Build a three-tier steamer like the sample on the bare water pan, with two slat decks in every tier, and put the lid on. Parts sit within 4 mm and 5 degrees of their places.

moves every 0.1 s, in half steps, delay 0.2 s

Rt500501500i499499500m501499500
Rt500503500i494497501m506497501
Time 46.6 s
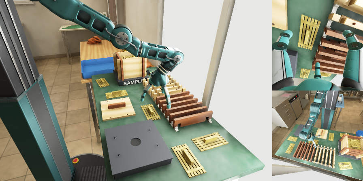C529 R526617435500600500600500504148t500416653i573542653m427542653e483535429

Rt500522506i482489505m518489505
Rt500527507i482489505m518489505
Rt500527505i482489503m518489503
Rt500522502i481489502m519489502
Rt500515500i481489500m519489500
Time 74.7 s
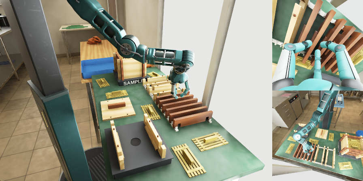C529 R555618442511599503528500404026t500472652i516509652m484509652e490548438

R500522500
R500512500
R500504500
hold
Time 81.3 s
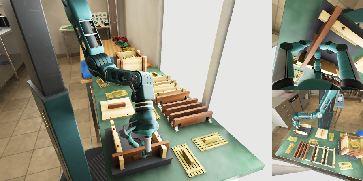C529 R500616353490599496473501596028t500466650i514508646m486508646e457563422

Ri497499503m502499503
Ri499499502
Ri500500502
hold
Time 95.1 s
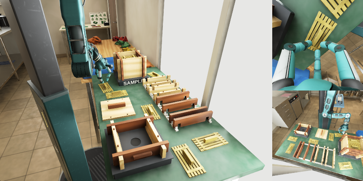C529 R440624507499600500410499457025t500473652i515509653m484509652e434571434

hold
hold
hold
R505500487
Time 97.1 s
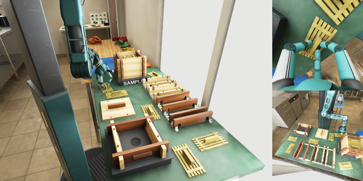C529 R441631503500600500410500457021t500474653i513508652m486508652e434570430

Rt500528482m514492489
Rt500527481i486492489
hold
hold
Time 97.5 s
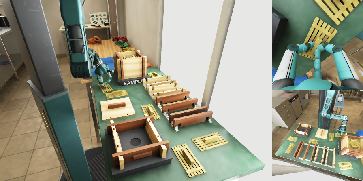C529 R441631503500600500410500457006t500481651i507504648m493504648e434570430

Rt500527482
hold
hold
R500478500
R502454499
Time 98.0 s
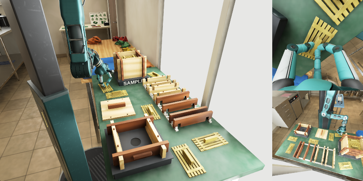C529 R441631503500600500410500457006t500481650i506504647m493504647e434570430

R515436489497506495500
R532424479492514492500
R547416469488520489500
R557418461485526488500
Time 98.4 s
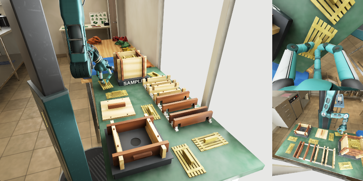C529 R442625503500600500410500457006t500481650i506504647m493504647e434570430

R566424451482534491500
R573434440483540494500
R577448427483546496500
R579460417484550498500
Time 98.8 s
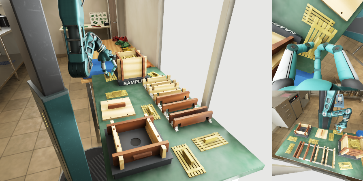C529 R453607495507599490404504473006t500481650i506504647m493504647e430571434

R578474406487554501500
R574484397492556500500
R566494389496556499500
R559502383500554498500
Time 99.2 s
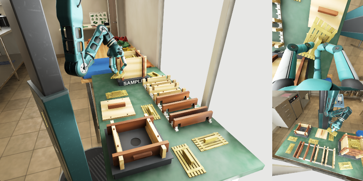C529 R469597478502598478400504507006t500481650i506504647m493504647e425571440

R547504380503552495500
R537504377506548491500
R529504379511542490500
R522504380513538489500
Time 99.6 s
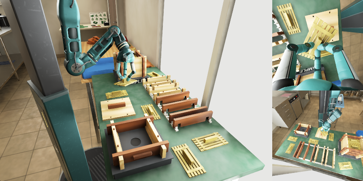C529 R483596451491598480414503551006t500481650i506504647m493504647e420572446

R519502377512538485500
R514502372510538484500
R513502369509538488500
R513504369507540489500
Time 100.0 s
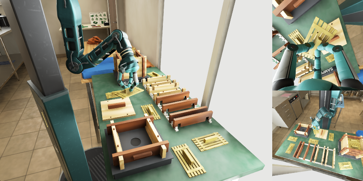C529 R488597425495600493434501575006t500481650i506504647m494504647e423572453

R515510370503538495500
R514518373500534500500
R513528394496528507500
R513540423496522517500
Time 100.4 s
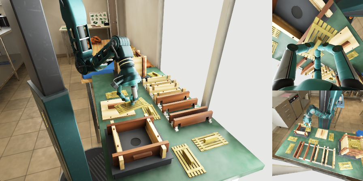C529 R491598398501600501457499590006t500481650i506504647m494504647e436572447

R511532455496512517500
R504514483
hold
hold
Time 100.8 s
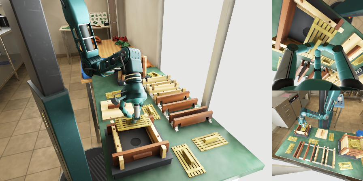C529 R493605380491600500472497596006t500481650i506504647m494504647e447570438

hold
hold
hold
R502500500
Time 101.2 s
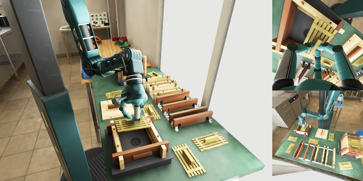C529 R493605380491600499473498596006t500481650i506504647m494504647e447570438

hold
hold
R502500500
hold
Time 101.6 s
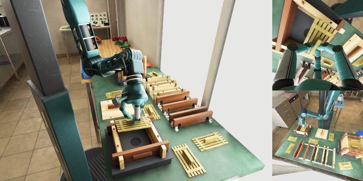C529 R493605380491600499473498596006t500481650i506504647m494504647e447570438

hold
R498512500502502500500
R498524500
R500524500501500502500
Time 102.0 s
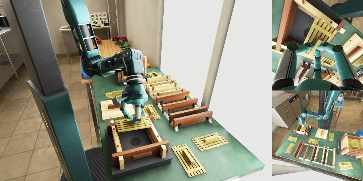C529 R493605380491600499473498596006t500481650i506504647m494504647e447570438

R504516501
R504514501500500500500
R502518500
R496522501501500494500
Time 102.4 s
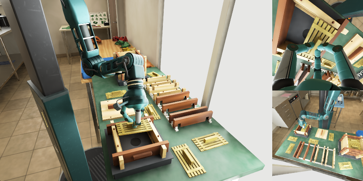C529 R493610380489599501473496596006t500481650i506504647m494504647e447570438

R493524502502500490500
R493526502503500488500
R496524499503500488500
R498524500
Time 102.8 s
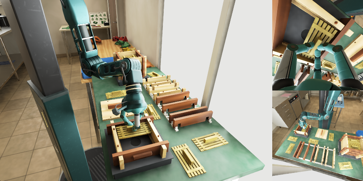C529 R493615380494600502473496596006t500481650i506504647m494504647e444570439

R500522500
R500512500
hold
hold
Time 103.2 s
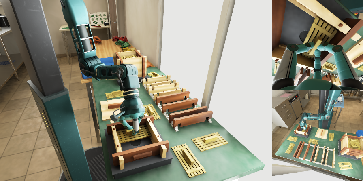C529 R493620380498600503473496596006t500481650i506504647m494504647e442571441

Rt500493500i507504499m493504499
Rt500490500
R500502500t500488500i507504499m493504499
Ri510506501m490506501
Rt500500501i505503504m495503504
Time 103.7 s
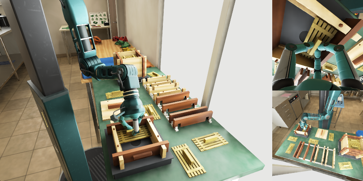C529 R493620380498600503473496596014t500477650i510506645m490506645e442571441

Rt500504502i500500504m500500504
Ri496497502m507496501
Ri498499503m504497502
Rm500500502
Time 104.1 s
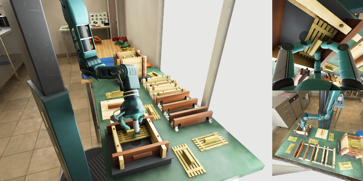C529 R493620380498600503473496596029t500470650i517510648m483510648e442571441

Rm497502503
hold
Rt500499501i500500501
hold
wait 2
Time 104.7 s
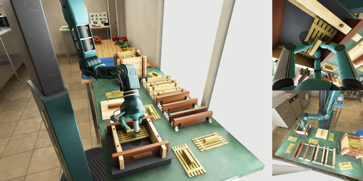C529 R493620380498600503473497596025t500473652i515509652m485509652e442571441

Rt500499500
Rt500498500
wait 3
R500472500t500501500
R504446499
R533438498498500500500
R566444498498500500500
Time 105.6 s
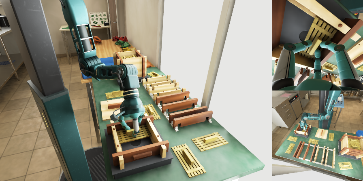C529 R493618380498600503473496596025t500472652i515509653m485509652e442571441

R596448498498500500500
R612452498498498500500
R622458500499498498500
R624462501
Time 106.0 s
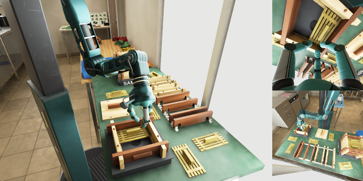C529 R505605380499600501473498596025t500473652i515509653m485509652e452568435

R622464498499500496500
R622466498500498494500
R622468498501498490500
R623470496503500486500
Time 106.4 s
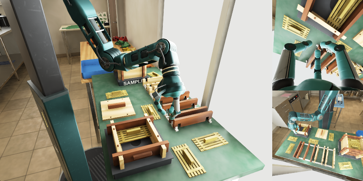C529 R529598380499600501472499596025t500473652i515509653m485509652e472558428

R618470497504500483500
R612472498505500479500
R596476498506498477500
R575480496506498477500
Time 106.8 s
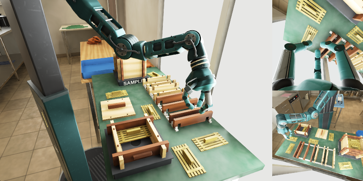C529 R556591379506600503472499596025t500473652i515509653m485509652e490542423

R542488498504500484500
hold
hold
hold
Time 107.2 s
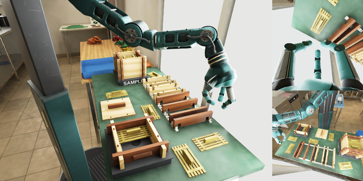C529 R575586379521598507470499595025t500473652i515509653m485509652e498530420

hold
R500502498
R500508500e498510500
R500518500e498522501
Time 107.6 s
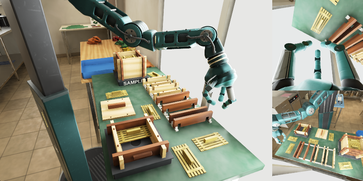C529 R575586379522597507471500596025t500473652i515509653m485509652e498530420

R500532500e498534501
R500540500e500542500
R500550500e498548501
R500556500e498546501
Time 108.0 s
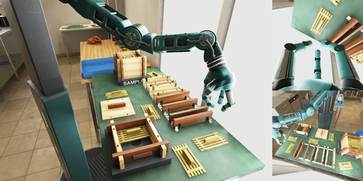C529 R576590379522597507471500596025t500473652i515509653m485509652e498534420

R500554500e500546500
R500546500e500546502
R500542500e500546502
R500544500e500546502
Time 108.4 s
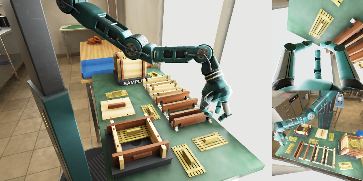C529 R575600379522597507471500596025t500473652i515509653m485509652e498544420

R500546500e498546501
R500544500e498546501
R500544500e500546502
R500544500e500546502
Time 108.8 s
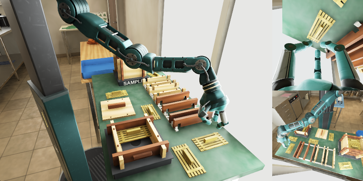C529 R576612379522597507471500596025t500473652i515509653m485509652e498554420

R500540500e500546502
R500530500e500546502
R500518500e498528501
hold
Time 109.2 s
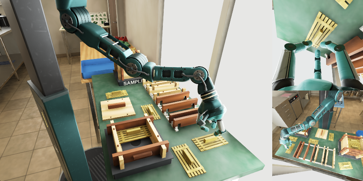C529 R576621379522597507471500596025t500473652i515509653m485509652e498564420

hold
hold
hold
hold
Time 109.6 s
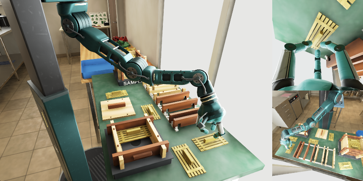C529 R576623379522597507471500596025t500473652i515509653m485509652e498568420

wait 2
R500516502
R498530501
R498532501
R500528500
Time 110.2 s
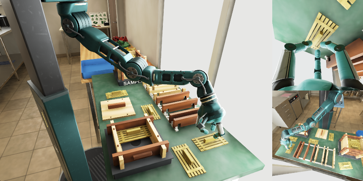C529 R576625379522597507471500596025t500473652i515509653m485509652e498568420

R500520500
R500514500
hold
hold
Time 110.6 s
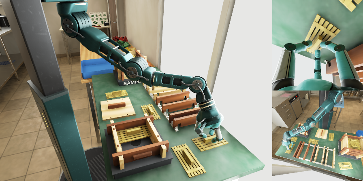C529 R575631379522597507471499596025t500473652i515509653m485509652e498568420

hold
Rt500511502i485491492m514492493
Rt500521493i484491491m516491491
Rt500528483i485491490m515491490
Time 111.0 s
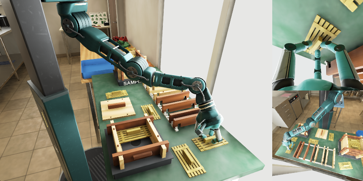C529 R575631379522597507471500596024t500473652i515509652m485509652e498567420

Rt500529482i485492489m514492489
Rt500528482m514492489
Rt500527481
Rm514492489
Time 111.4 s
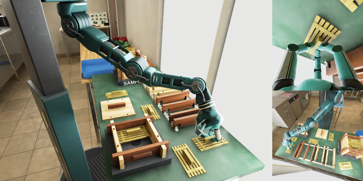C529 R575632379522597507471500596006t500481651i507504648m493504647e498567420

hold
Rt500527482
hold
hold
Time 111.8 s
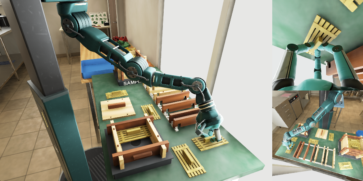C529 R575632379522597507471500596006t500481650i506504647m493504647e498567420

R500496500
R500486500e498490501
R500472500e498476501
R498458500e498470501
R498456501e498468501
R500460502e498466501
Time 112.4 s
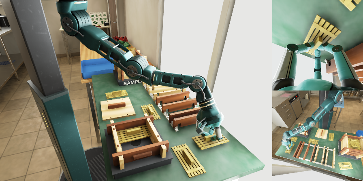C529 R576628379522597507471500596006t500481650i506504647m493504647e498565420

R500464500e500464502
R500464500e498464500
R500462500e498464500
R500464500e500464500
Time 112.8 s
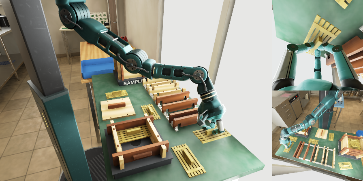C529 R575619379522597507471500596006t500481650i506504647m493504647e498558420

R500466500e500464500
R500466500e498464500
R500464500e498464501
R500464500e498464501
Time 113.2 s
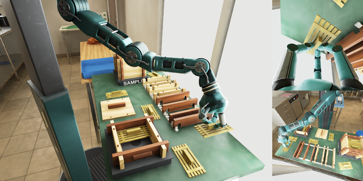C529 R575612379522597507471500596006t500481650i506504647m493504647e498550420

R500466500e498464501
R500470500e500464500
R500480500e500466500
Re498480500
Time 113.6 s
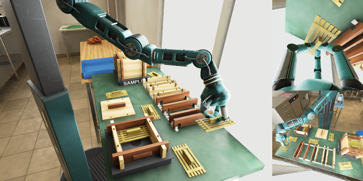C529 R575604379522597507471500596006t500481650i506504647m493504647e498542420

hold
hold
hold
hold
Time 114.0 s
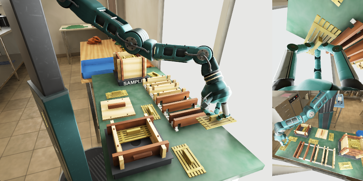C529 R575602379522597507471500596006t500481650i506504647m493504647e498538420

R470496496496500509500
R440492493493498519500
R416490491495498521500
R400490487495498519500
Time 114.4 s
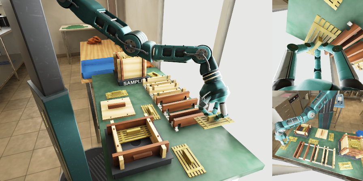C529 R571601378518598505470500596006t500481650i506504647m493504647e497540420

R384492485496496516500
R376492485497496512500
R374494484498496508500
R373496482498498501500
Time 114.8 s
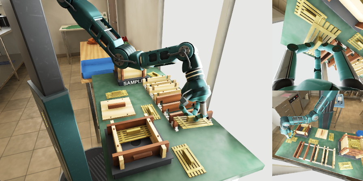C529 R548599375506600502468500595006t500481650i506504647m493504647e485554422

R373498480499498498500
R375502480500498494500
R382506478499500489500
R392512477497502487500
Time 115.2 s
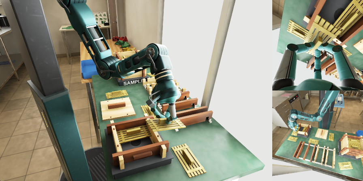C529 R521599371506600500467502594006t500481650i506504647m493504647e467568425

R411522475493506488500
R434528477490508489500
R465520485495506495500
R489508495
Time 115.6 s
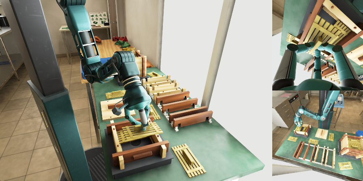C529 R500602366516599496470509595006t500481650i506504647m493504647e449575430

hold
hold
R500498500
hold
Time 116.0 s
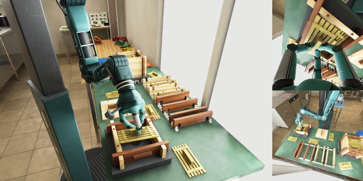C529 R497604365517598494472510595006t500481650i506504647m493504647e445577433

hold
hold
R502512499500500502500
R502524499501500504500
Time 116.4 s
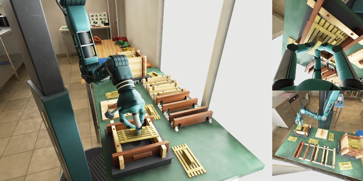C529 R497604365517598494472510595006t500481650i506504647m493504647e446577433

R502522500
R504514501
R502516500
R500518500
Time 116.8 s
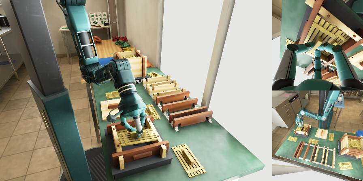C529 R497608365515599495471509595006t500481650i506504647m493504647e446577433

R498522500501500494500
R497524497502500490500
R495524495503500488500
R495524495503500488500
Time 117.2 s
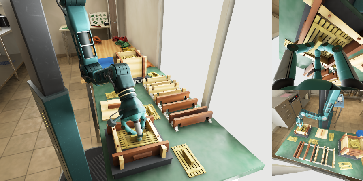C529 R498612365518598496472509595006t500481650i506504647m493504647e445577434

R497524497
R498522500
R500514502
hold
